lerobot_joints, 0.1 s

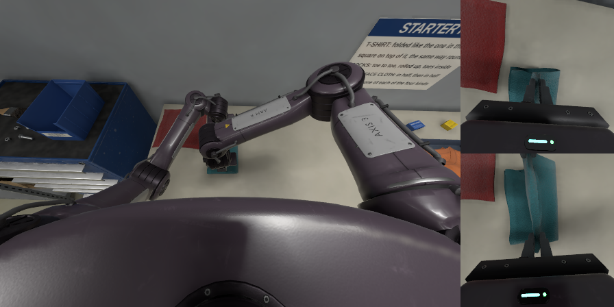R joints 85 1 -115 101 -72 -29 10, 390 29 99, 34 -4 -94, 2 -100 5, 10. L joints 32 3 -27 74 -72 -77 -81, 560 36 101, 28 -4 -96, 2 -100 5, 9. Torso joints 843. Base. Head 0 63. Camera 120 1 713, 45 0 -89, 0 -100 0
{"right_j1.pos": 84.8, "right_j2.pos": 0.7, "right_j3.pos": -115.2, "right_j4.pos": 101.0, "right_j5.pos": -72.3, "right_j6.pos": -29.4, "right_j7.pos": 9.9, "right_grip.pos": 9, "left_j1.pos": 32.4, "left_j2.pos": 3.4, "left_j3.pos": -27.4, "left_j4.pos": 74.1, "left_j5.pos": -72.0, "left_j6.pos": -77.2, "left_j7.pos": -80.6, "left_grip.pos": 8, "t1.pos": 842.6, "forward.pos": 0.0, "left.pos": 0.0, "turn_left.pos": 0.0, "pan.pos": -0.1, "tilt.pos": 63.0}

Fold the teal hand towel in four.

{"right_j1.pos": 82.7, "right_j2.pos": -4.5, "right_j3.pos": -116.6, "right_j4.pos": 94.7, "right_j5.pos": -73.5, "right_j6.pos": -28.7, "right_j7.pos": 10.1, "right_grip.pos": 7, "left_j1.pos": 31.2, "left_j2.pos": 7.9, "left_j3.pos": -29.4, "left_j4.pos": 75.3, "left_j5.pos": -67.2, "left_j6.pos": -70.0, "left_j7.pos": -84.0, "left_grip.pos": 5, "t1.pos": 842.4, "forward.pos": 0.0, "left.pos": 0.0, "turn_left.pos": 0.0, "pan.pos": 0.0, "tilt.pos": 63.0}
